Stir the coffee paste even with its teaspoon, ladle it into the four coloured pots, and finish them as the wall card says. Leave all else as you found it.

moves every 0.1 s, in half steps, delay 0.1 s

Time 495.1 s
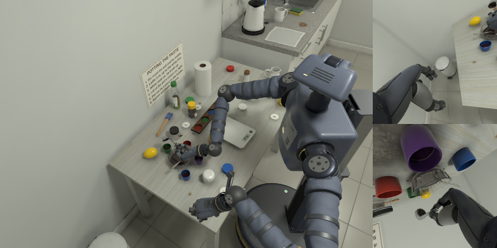C547 R469769464426493567445564446000t516540624i517551625m506545562r490543556l478542551e539724512 L504748360500600500599500486066t515494625i524412626m507413625r490460566l479460559e576700290

hold
R499498502494500498500
R498494503486500492500
R495490506472504485500
R490488507458508480500
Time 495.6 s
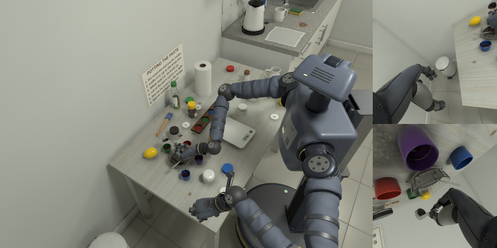C547 R469769464426501568447562442000t516540624i517551625m506545562r490543556l478542551e539723513 L504748360500600501599500486066t515494625i524412626m507413625r490460566l479460559e576700290

R484486508449516478500
R479486509445524477500
R473488510441532479500e502490511
R472488512441536482500
R473484517442538488500
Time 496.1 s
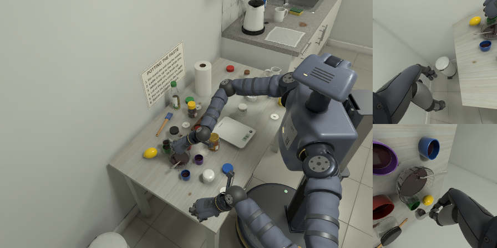C547 R464767467446548569443539428000t516540624i517551625m506545562r490543556l478542551e541720519 L504748360500600500599500486066t515494625i524412626m507413625r490460566l479460559e576700290

R476482522441540492500
R483480527441540497500
R487480532443540501500
R493484534442540505500
R497488535441540509500
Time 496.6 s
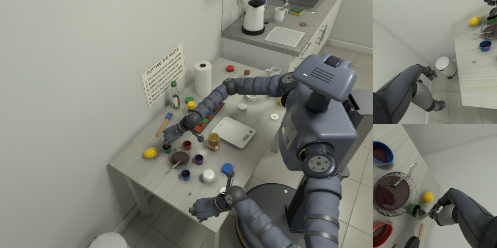C547 R460764472470583548419505441000t516540624i517551625m506545562r490543556l478542551e545722524 L504748360500600501599500486066t515494625i524412626m507413625r490460566l479460559e576700290

R504492535442540515500e547524541
R510496534446540517500
R513502529452536519500
R514504525459530520500
R511504515471522516500
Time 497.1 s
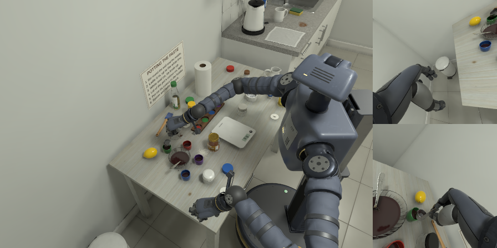C547 R462764480468594513407471478000t516540624i517551625m506545562r490543556l478542551e558730534 L504748360500600501599500486066t515494625i524412626m507413625r490460566l479460559e576700290

R509502509483514510500
hold
R502500501499502502500
R500500500
hold
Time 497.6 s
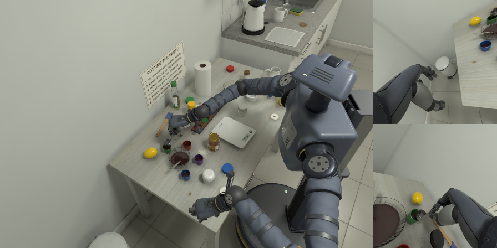C547 R463764481462593506408463491000t516540624i517551625m506545562r490543556l478542551e564734536 L504748360500600500599500486066t515494625i524412626m507413625r490460566l479460559e576700290

hold
hold
hold
hold
Rt505530485
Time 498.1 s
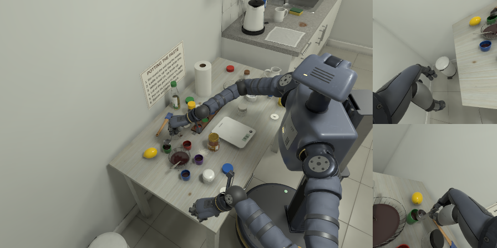C547 R463764481463593506408463491000t516540624i517551625m506545562r490543556l478542551e564734535 L504748360500600500599500486066t515494625i524412626m507413625r490460566l479460559e576700290

hold
hold
hold
R500500500
hold
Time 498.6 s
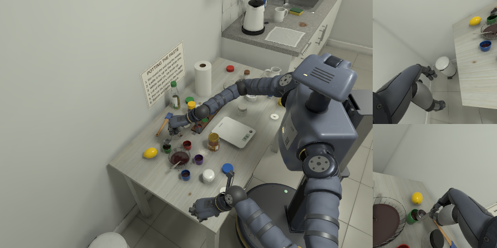C547 R463764481463593506408463491000t516540624i517551625m506545562r490543556l478542551e564734535 L504748360500600500599500486066t515494625i524412626m507413625r490460566l479460559e576700290

hold
hold
hold
hold
hold
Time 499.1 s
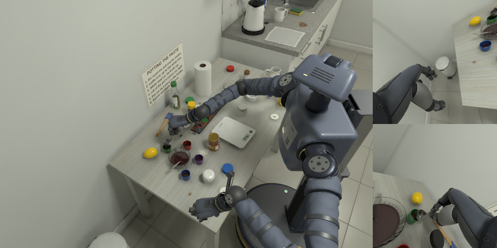C547 R463764481463593506408463491000t516540624i517551625m506545562r490543556l478542551e564734535 L504748360500600500599500486066t515494625i524412626m507413625r490460566l479460559e576700290

hold
hold
hold
hold
hold
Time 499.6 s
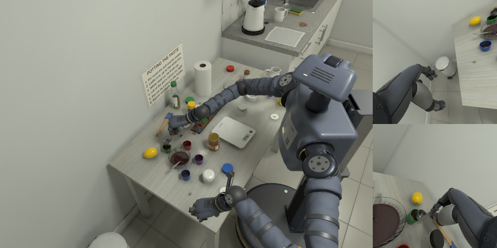C547 R463764481463593506408463491000t516540624i517551625m506545562r490543556l478542551e564734535 L504748360500600500599500486066t515494625i524412626m507413625r490460566l479460559e576700290

R504496501495500504500
R512492501491500506500
R520486500483502510500
R525478493478502514500
R530470479481498513500
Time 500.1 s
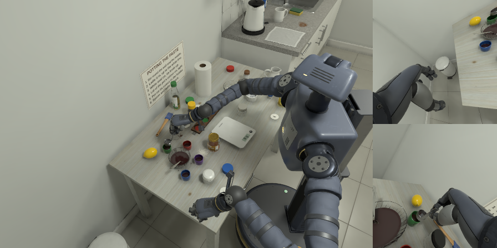C547 R466762480458591498410457495000t516540624i517551625m506545562r490543556l478542551e567735537 L504748360500600500599500486066t515494625i524412626m507413625r490460566l479460559e576700290

R527464463485496511500
R525466444491496506500
R523474430496494502500e479510478
R522482422500492500500e472512470
R521490419500492500500e473518463
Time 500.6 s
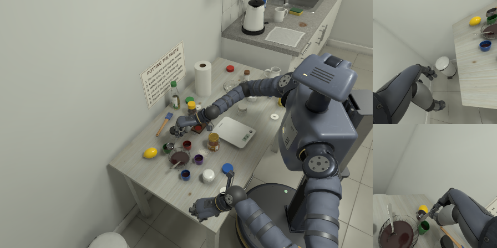C547 R472754467452587488413451496000t516540624i517551625m506545562r490543556l478542551e569738536 L504748360500600500599500486066t515494625i524412626m507413625r490460566l479460559e576700290

R522496418500492500500e474522457
R524500419500492500500e476522455
R525500417500492500500e476522451
R525500417500492500500e476522448
R524500416500492500500e477520446
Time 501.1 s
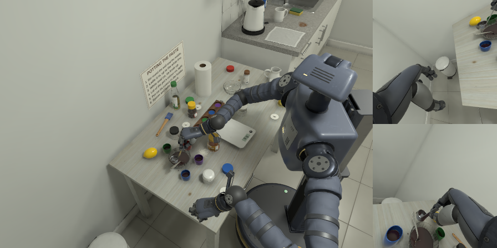C547 R479753445453587484413451489000t516540624i517551625m506545562r490543556l478542551e562744525 L504748360500600500599500486066t515494625i524412626m507413625r490460566l479460559e576700290

R524502419500492500500e478518445
R523508420500492500500e483518446
R521518424500494500500e488520445
R521530426500494500500e496522448
R521540429500492500500e502524452
